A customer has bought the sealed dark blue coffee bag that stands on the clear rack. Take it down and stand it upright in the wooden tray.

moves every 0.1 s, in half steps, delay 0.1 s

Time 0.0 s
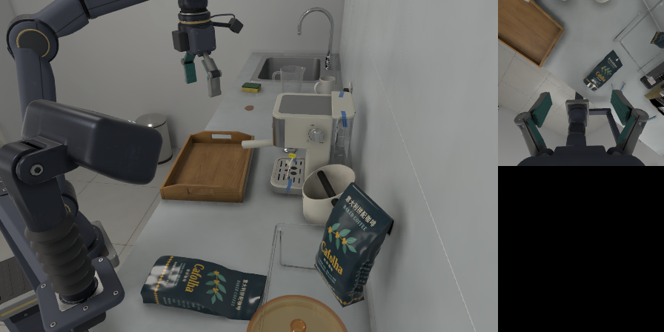C533 R473568437500600500556500417096e409532403

hold
R503500498500502500500
R507502493502506499500
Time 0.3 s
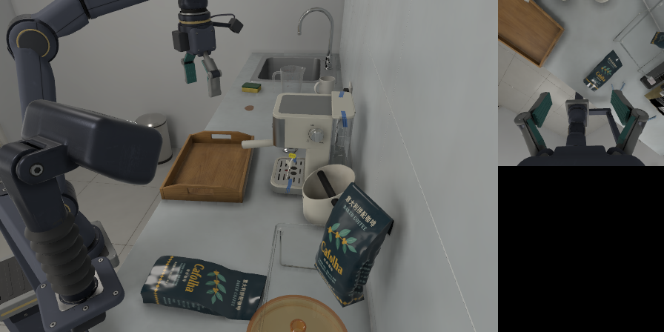C533 R473568436500600500556500417096e409532403

R516504483501512497500
R525506475502520496495
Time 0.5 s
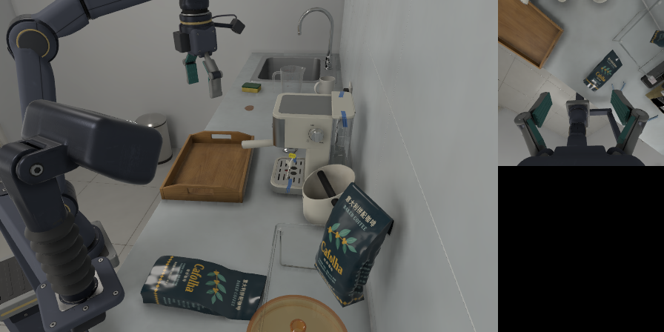C533 R474569435501600500552500415096e409532402

R534510467503526493500
R541512460503532493495
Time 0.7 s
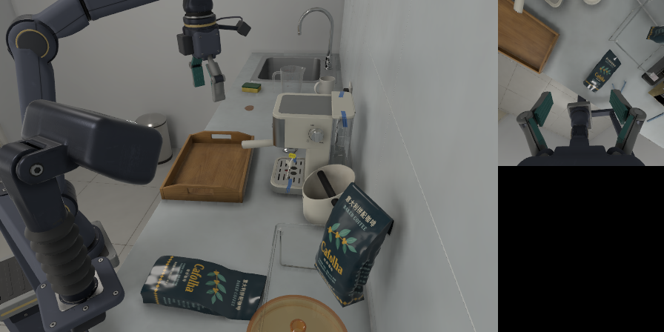C533 R478570431503600502543500410091e410532402

R544512454503536493500
R547512454502536492496
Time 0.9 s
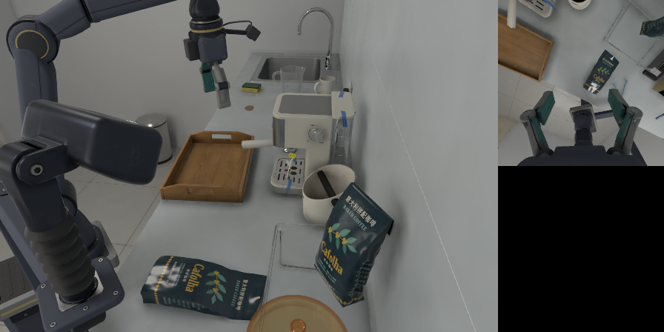C533 R482571428505600502534500406088e410532402

R547514454502536492500
R547514454504536491497
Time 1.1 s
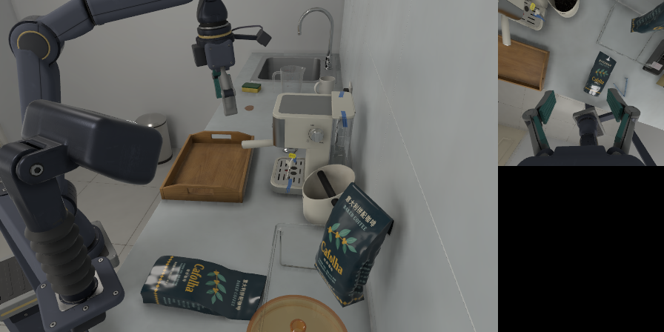C533 R488573421509600502517501401085e413532401

R546512453504536491500
R544512454505536492497
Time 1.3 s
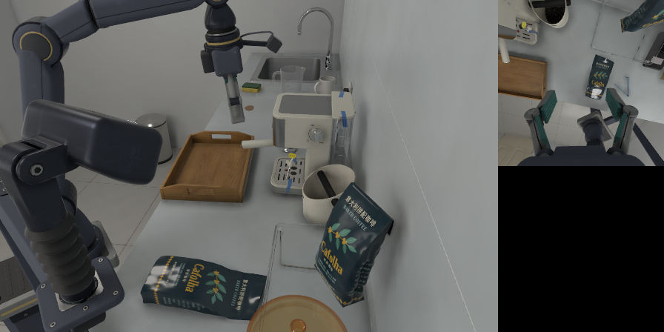C533 R494574416512599502503502400083e415533401

R545512455503536493500
R547512454502536492500
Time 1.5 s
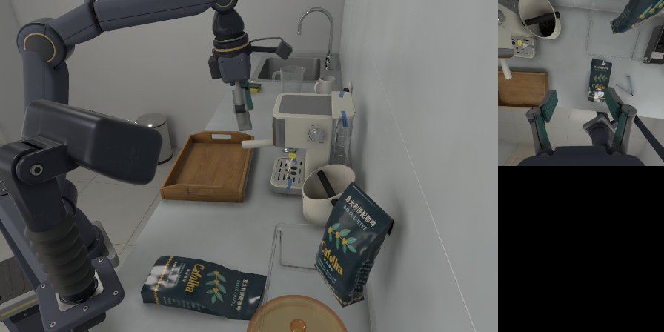C533 R499576411515599502489504401080e417534401

R547512454504536491500
R546512453504536491500
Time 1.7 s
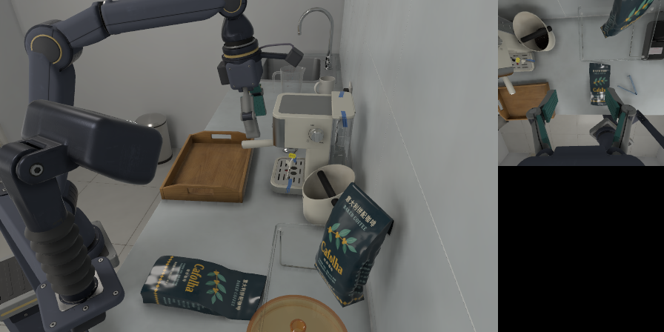C533 R504577406518598501475506403080e420534400

R544514454502536492500
R545512455502536492500
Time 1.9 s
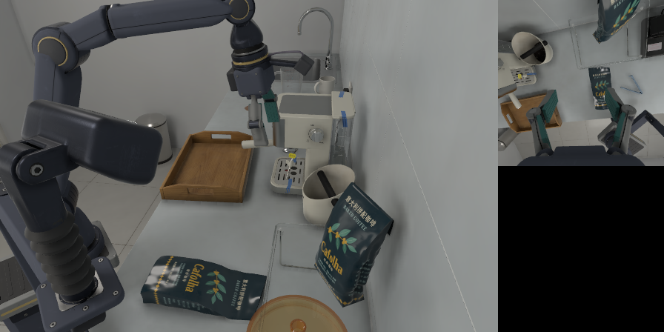C533 R509579400521598499462507408080e423535400

R547512454502536492500
R547512454504536491500
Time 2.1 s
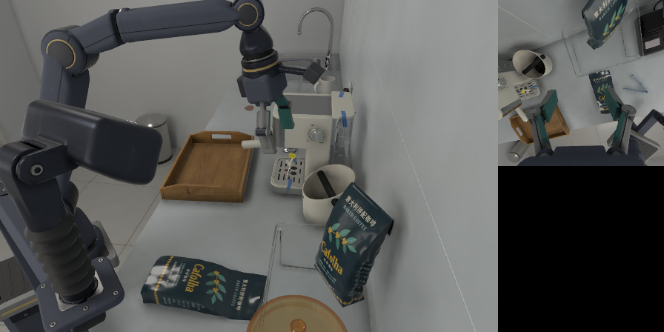C533 R514580395524597497450510414080e427537400

R546514453505536492500
R544512454505536492500
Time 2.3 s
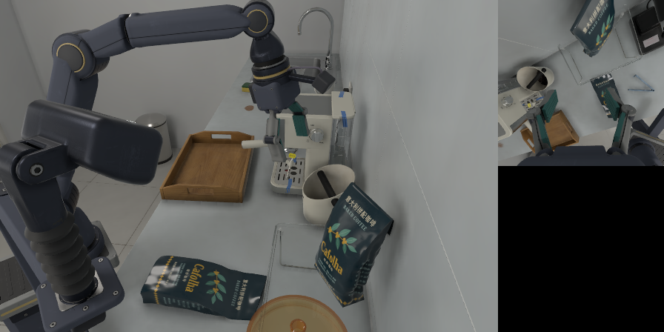C533 R519581390526597495438513422080e431539400

R546512453502536492500
R547512454502536492500
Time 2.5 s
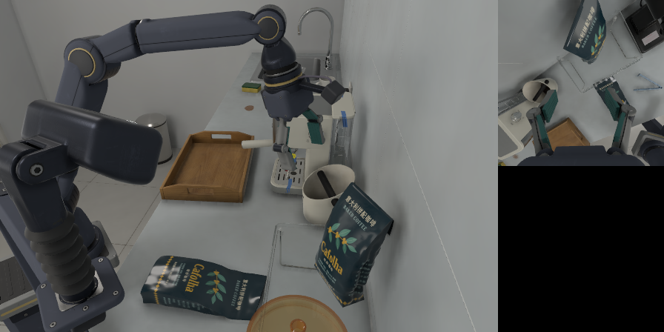C533 R524583385528596493428515432080e436541399

R544514454504536491500
R545512455504536491500
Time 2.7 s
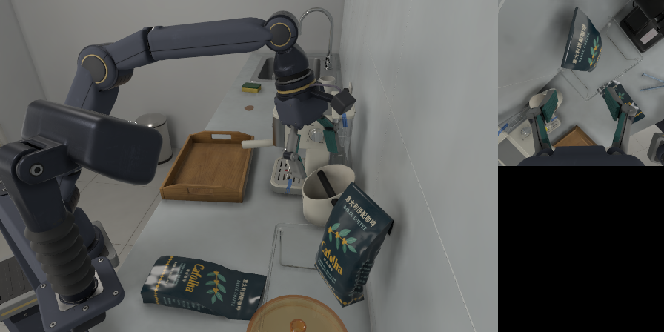C533 R529584380529595490420519443080e441544398

R542510458502534492500
R535510465501528494500
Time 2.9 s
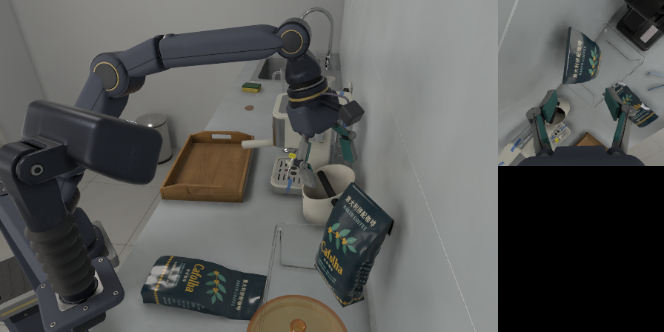C533 R533585376530595488415521452080e443546398

R525508473501520494500
R518506484501512497500
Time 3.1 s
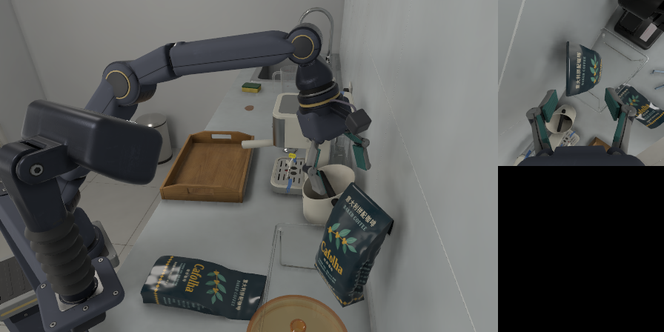C533 R537586372531594485411523462080e449551396

R509502492501506497500
R503500498
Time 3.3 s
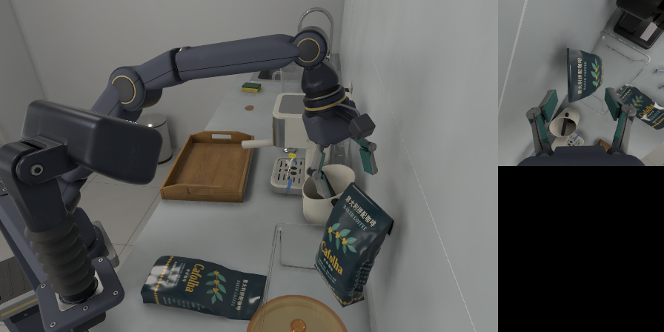C533 R538587371531594485410524465080e450552395

hold
hold
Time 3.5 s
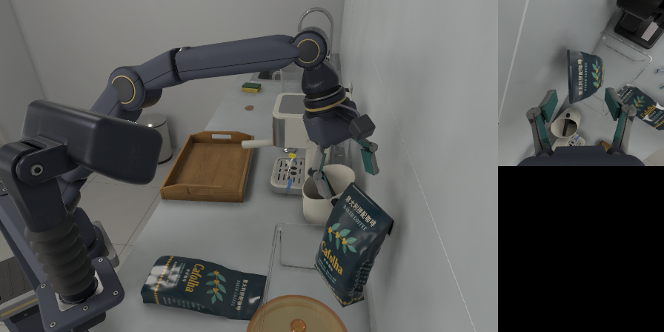C533 R539587371532594485410525465080e450552395

R500502500
R503508498500502500500
R507518496500504500500
